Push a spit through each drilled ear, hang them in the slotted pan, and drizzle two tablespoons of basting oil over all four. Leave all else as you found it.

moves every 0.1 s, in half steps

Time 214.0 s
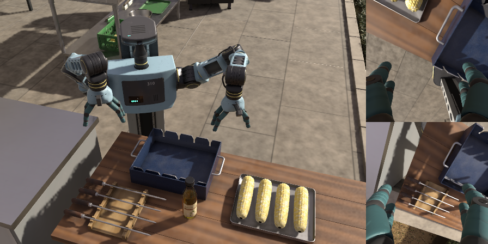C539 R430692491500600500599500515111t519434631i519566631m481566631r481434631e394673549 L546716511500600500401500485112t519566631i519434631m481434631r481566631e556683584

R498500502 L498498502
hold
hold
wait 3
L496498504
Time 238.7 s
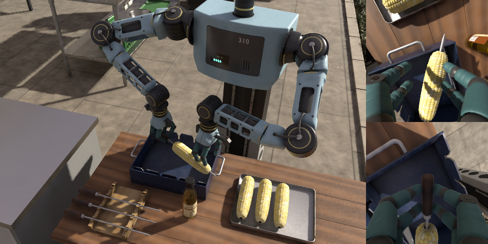C539 R482734516508599513575485565011t519487630i519515630m481514631r481487631e429642554 L525727477499600500436499423051t519534631i519466631m481466631r481534631e586670437

R609496542515562472500 L657530431500546498500
R607498542513562470500 L657530431500554496500
R607498542509562470500 L657530431500564496500
R607498542507562468500 L657530431500572498500
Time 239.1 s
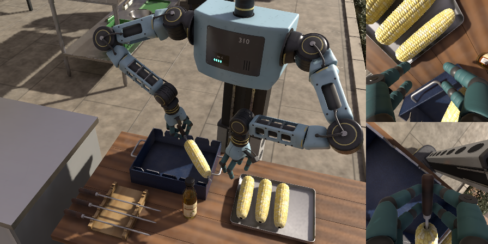C539 R500734523528595514589468533011t519487630i519515630m481514631r481486631e430646554 L551732465500600500415500448052t519534631i519466631m481466631r481534631e614661431

R609498542503564468500 L653530431500580498500
R609498544501564468500 L649528433498584498500
R609498544497564468500 L641526437498588498500
R603498544495560470500e529532555 L629524443498586498500
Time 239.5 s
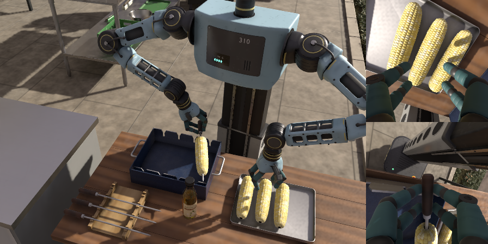C539 R519735529547588501588453498011t519487630i519515630m481514630r481486631e432651559 L576737453500600500400500495052t519534631i519466631m481466631r481534631e639647437

R583496536495548474500e527526553 L601518456500570498500
R563496527494534480500e529522559 L573512469500550498500
R544496517494524486500r500540471e537518571 L550508479500536498500
R526498515496518492500e537510571 L534506485498524500500
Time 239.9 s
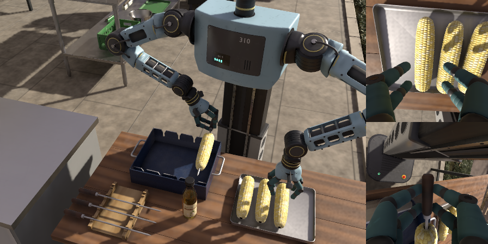C539 R531734533556582489580443481011t519487630i519515630m481514630r481486631e437656568 L589740448500600500403500525052t519534631i519466631m481466631r481534631e649639444

hold
hold
hold
hold
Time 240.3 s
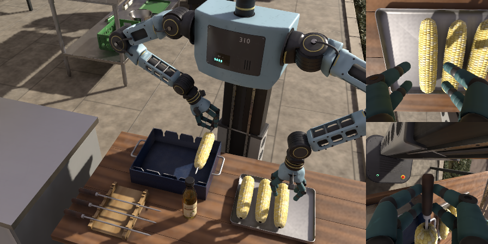C539 R532734534557581488579442478011t519487630i519515630m481514630r481486631e440656574 L590740447500600499404500529052t519534631i519466631m481466631r481534631e651638445

hold
R500498500496500502500
hold
L498500502
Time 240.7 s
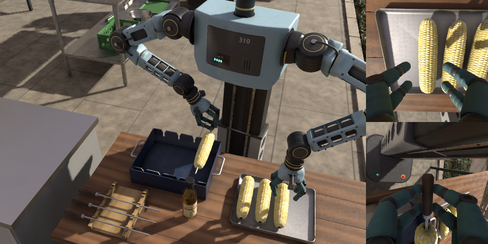C539 R531734534556582487579442479011t519487630i519515630m481514630r481486631e440656574 L590740447500600499404500528052t519534631i519466631m481466631r481534631e651638445

hold
R500498502496500500500
hold
Rt499524488r501540470 L500498502
